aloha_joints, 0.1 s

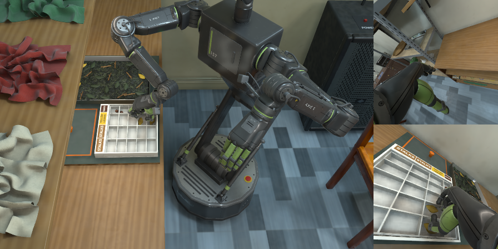R joints 91 22 -119 115 -120 98 -25, 413 -140 35, 2 -2 -100, 56 -83 3, 17, tips 17 24 106, 17 69 108, 6 43 73, -10 41 63, -22 40 57. L joints 112 71 -74 101 85 -93 29, 463 376 384, 0 0 -100, -100 0 0, 96, tips 15 12 123, 21 -106 124, 4 -106 125, -13 -107 122, -28 -104 102. Torso joints 444. Base. Camera 1019 697 1231, -47 -44 -77, -72 69 5
[1.946, 1.240, -1.285, 1.760, 1.490, -1.617, 0.505, 1.00, 0.015, 0.012, 0.123, 0.021, -0.106, 0.124, 0.004, -0.106, 0.125, -0.013, -0.107, 0.122, -0.028, -0.104, 0.102, 1.593, 0.384, -2.075, 2.009, -2.093, 1.719, -0.445, 0.18, 0.017, 0.024, 0.106, 0.017, 0.069, 0.108, 0.006, 0.043, 0.073, -0.010, 0.041, 0.063, -0.022, 0.040, 0.057, 0.444, 0.000, 0.000, 0.000]

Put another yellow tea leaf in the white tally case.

[1.946, 1.241, -1.285, 1.760, 1.490, -1.617, 0.505, 1.00, 0.015, 0.012, 0.123, 0.021, -0.106, 0.124, 0.004, -0.106, 0.125, -0.013, -0.107, 0.122, -0.028, -0.104, 0.102, 1.599, 0.385, -2.070, 2.013, -2.086, 1.723, -0.446, 0.18, 0.017, 0.024, 0.107, 0.018, 0.069, 0.108, 0.006, 0.043, 0.074, -0.010, 0.041, 0.065, -0.021, 0.040, 0.059, 0.444, 0.000, 0.000, 0.000]
